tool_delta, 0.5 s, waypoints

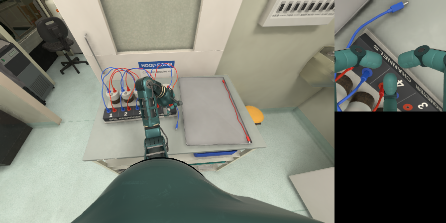R 8 580 424, 16 99 1, -91 15 -38, 24, tips 0 -20 136, 17 10 137, -18 10 136. Base. Head -8 54. Camera 1570, 0 81 58, 100 0 0

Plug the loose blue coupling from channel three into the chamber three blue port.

R521456573459532505501t500500500i500500500m500500500 B500500500
